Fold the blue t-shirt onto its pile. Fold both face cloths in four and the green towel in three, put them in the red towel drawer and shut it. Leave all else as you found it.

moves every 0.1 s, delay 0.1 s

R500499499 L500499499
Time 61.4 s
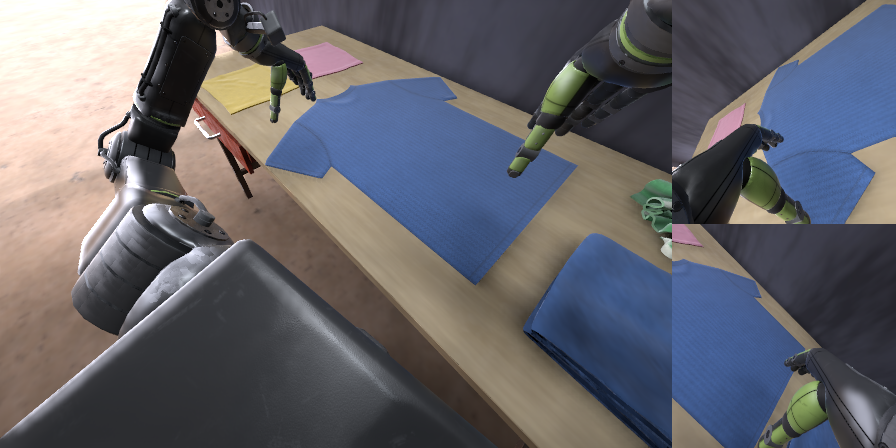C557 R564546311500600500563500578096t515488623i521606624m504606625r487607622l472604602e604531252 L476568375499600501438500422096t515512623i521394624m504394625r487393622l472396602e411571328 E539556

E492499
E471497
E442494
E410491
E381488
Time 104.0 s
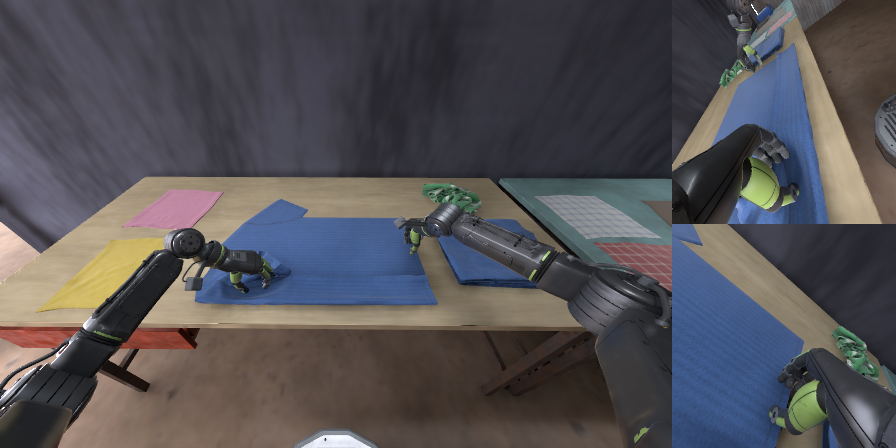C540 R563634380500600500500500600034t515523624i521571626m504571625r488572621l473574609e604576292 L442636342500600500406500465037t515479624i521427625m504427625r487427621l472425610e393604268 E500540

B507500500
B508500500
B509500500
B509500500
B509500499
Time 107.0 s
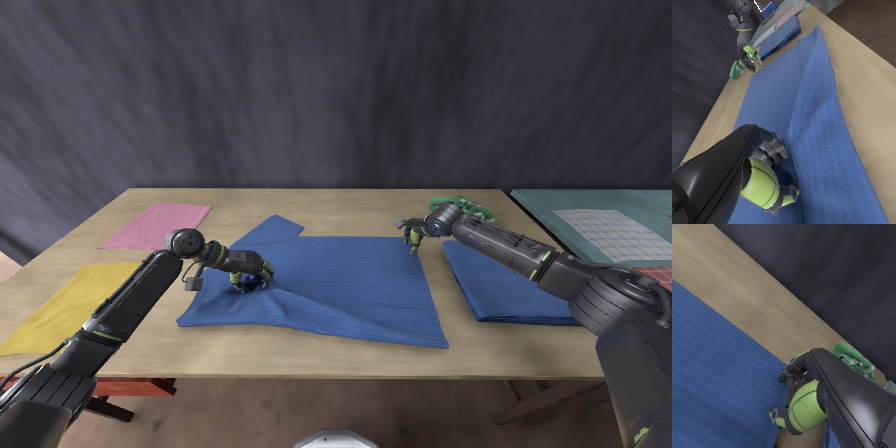C540 R563634380500600500500500600034t515523624i521571626m504571625r488572621l473574609e604576292 L442636342500600500406500465037t515479624i521427625m504428625r487427621l472425610e393604268 E500540

hold
hold
hold
L500499497
L500499494
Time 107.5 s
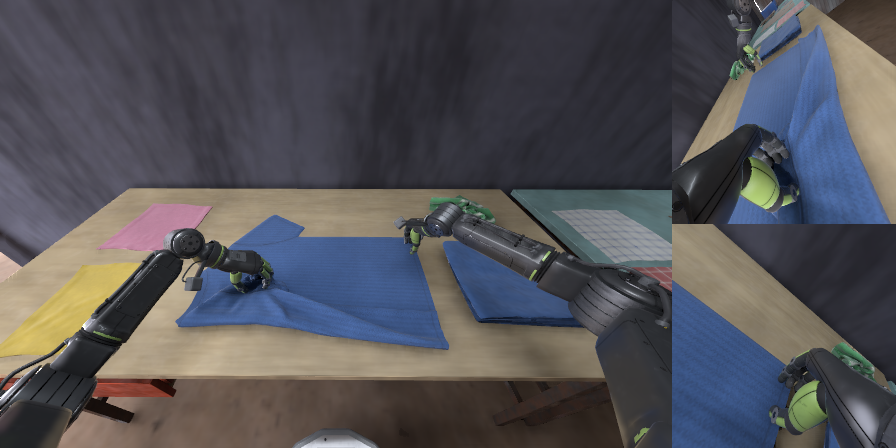C540 R563634380500600500500500600034t515523624i521571626m504571625r488572621l473574609e604576292 L442636342500600500406500465037t515479624i521427625m504427625r487427621l472425610e393604268 E500540

L500499491
L500499488
L500499486
L500499484
L500498483
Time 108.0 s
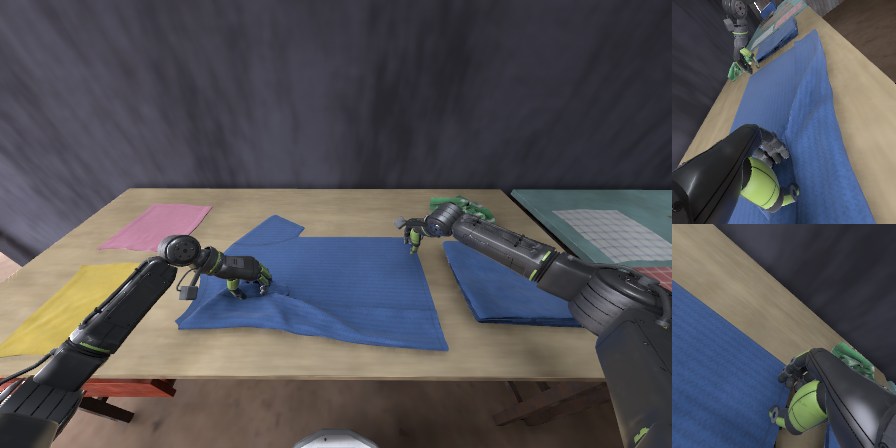C540 R563634380500600500500500600034t515523624i521571626m504571625r488572621l473574609e604576292 L442636335500600500406500465037t515479624i521427625m504427625r487427621l472425610e390604263 E500540

L499499483
L499499483
L500499483
L500499484
L500499484
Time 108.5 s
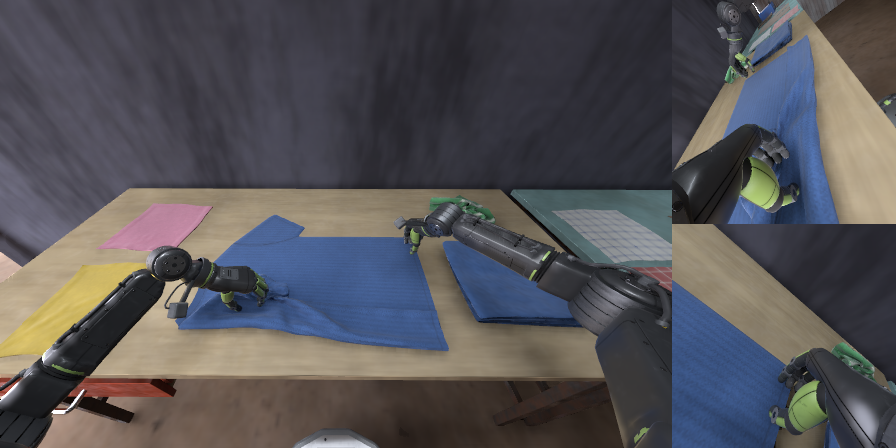C540 R563634381500600500500500600034t515523624i521571626m504571625r488572621l473574609e604576292 L442636327500600500406500465037t515479624i521427625m504427625r487427621l472425610e385603256 E500540

L500499483
L500499483
L500499483
L500499484
L499499485
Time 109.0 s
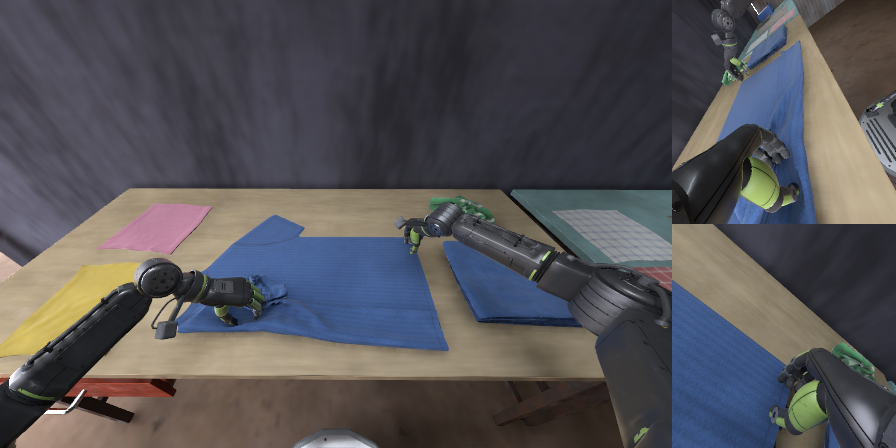C540 R563634381500600500500500600034t515523624i521571626m504571625r488572621l473574609e604576292 L442636318500600500406500465037t515479624i521427625m504427625r487427621l472425610e382600249 E500540

L500499487
L500499490
L500499493
hold
hold
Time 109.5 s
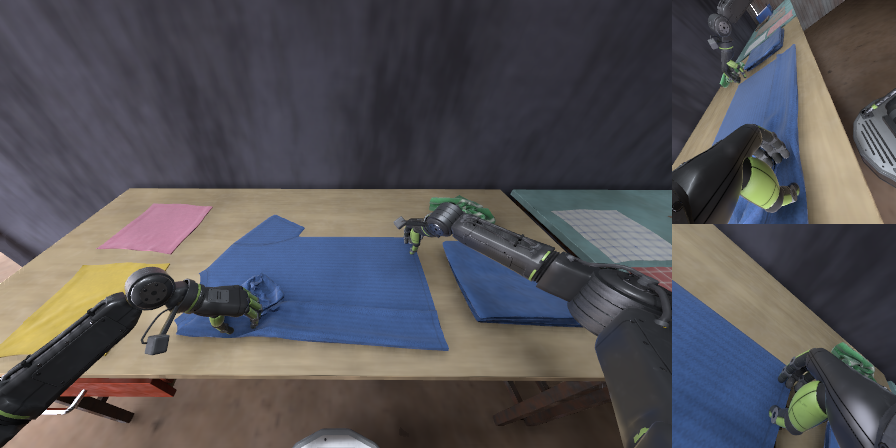C540 R563634381500600500500500600034t515523624i521571626m504571625r488572621l473574609e604577292 L442636314500600500406500466037t515479624i521427625m504427625r487427621l472425610e380599245 E500540

hold
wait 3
L500500497
L500500495
L500500493
L500500492
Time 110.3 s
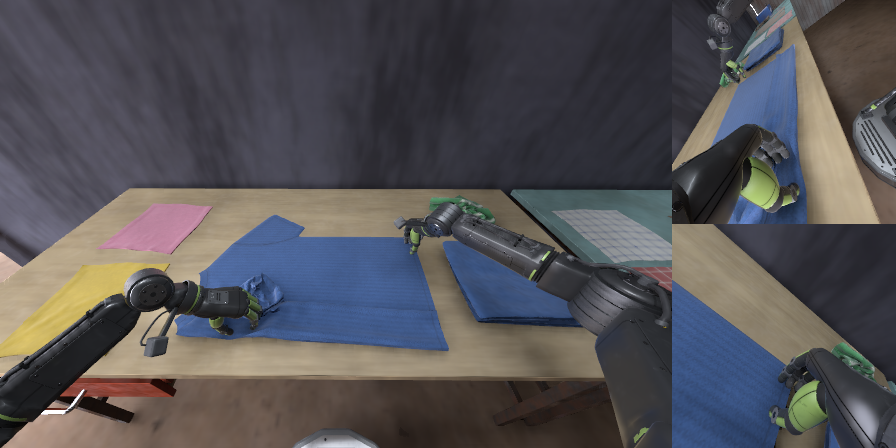C540 R563634381500600500500500600034t515523624i521571626m504571625r488572621l473574609e604577292 L442636312500600500406500466037t515479624i521427625m504427625r487427621l472425610e379598244 E500540

L500500490
L500500488501499500500
L500500489
L500500490
L500500493
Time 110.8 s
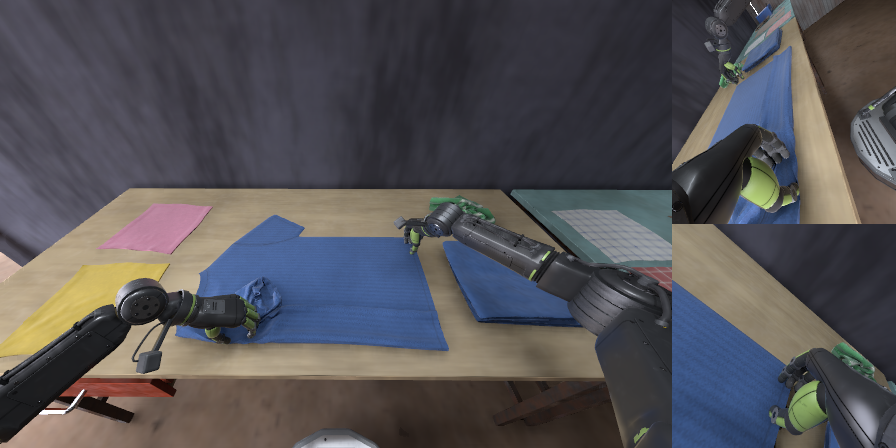C540 R563634381500600500500500600034t515523624i521571626m504571625r488572621l473574609e604577292 L442637307500600501406500465037t515479624i521427625m504427625r487427621l472425610e377595239 E500540

L501500495
L501500497
hold
L500499499
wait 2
L500494499
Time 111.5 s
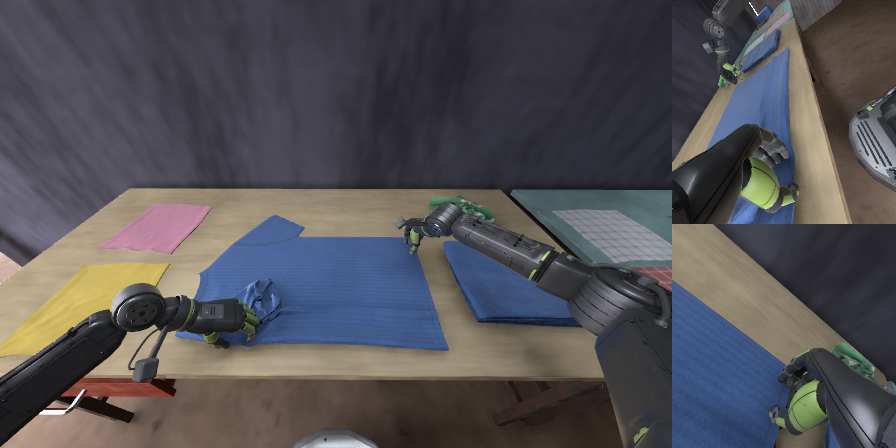C540 R563634381500600500500500600034t515523624i521571626m504571625r488572621l473574609e604577292 L442637306500600500406500465037t515479624i521427625m504427625r487427621l472425610e376595238 E500540

L500487500
L500481501
L499478502
L498476506499497500500
L496475510499493500500
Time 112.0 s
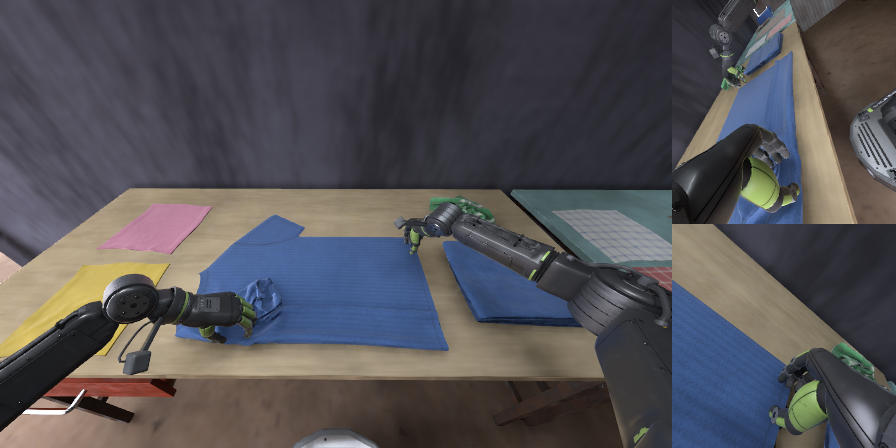C540 R563634381500600500500500600034t515523624i521571626m504571625r488572621l473574609e604577292 L441629307500600500407500464037t515479624i521427625m504427625r487427621l472425610e375592241 E500540

L494478514500488500500
L493482517500485500500
L493484518500484500500
L492485519500483500500
L492486520500483501500
